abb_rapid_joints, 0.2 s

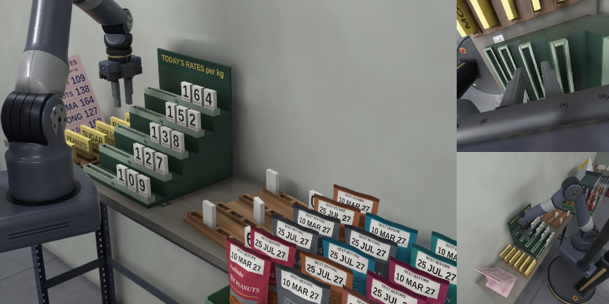R joints -49 35 86 0 59 -58, 360 349 189, 0 1 -100, 96 29 0, 27. Torso joints 498. Base. Camera -165 -1448 762, 40 84 -37, 90 -43 -2
MoveAbsJ [-49.2,34.8,85.6,0.3,59.1,-57.9], vmax, fine, tool0;
g_MoveTo 26.8;
Set_torso [498.3];
Set_base [0.0,0.0,0.0];

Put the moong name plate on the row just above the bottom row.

MoveAbsJ [-55.3,35.4,89.7,0.5,54.6,-51.9], vmax, fine, tool0;
Set_base [0.0,-0.1,0.0];
